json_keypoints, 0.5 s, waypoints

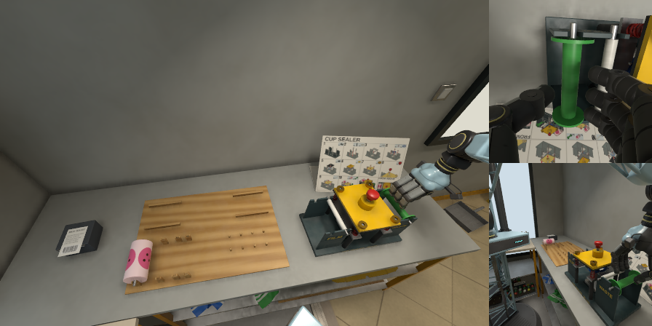R 794 150 205, -15 12 -98, -81 56 20, 40, tips 0 -33 176, 30 30 178, 0 30 178, -30 31 178. Base. Head 46 46. Camera -4 261 897, 48 50 -72, 72 -70 0
{"arm": {"points": [812.6, 135.1, 322.5, 818.2, 133.2, 199.0, 769.9, 166.4, 210.7], "thumb": [0.0, -32.8, 175.7], "index": [30.3, 30.3, 178.4], "middle": [0.0, 30.3, 178.4], "ring": [-30.3, 30.8, 177.8]}, "base": [0.0, 0.0, 0.000], "head": [0.802, 0.800]}

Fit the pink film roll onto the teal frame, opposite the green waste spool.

{"arm": {"points": [813.9, 134.6, 422.9, 819.5, 132.5, 299.4, 771.2, 165.8, 311.1], "thumb": [0.0, -32.7, 175.7], "index": [30.3, 30.4, 178.3], "middle": [0.0, 30.4, 178.4], "ring": [-30.3, 30.9, 177.7]}, "head": [0.800, 0.800]}
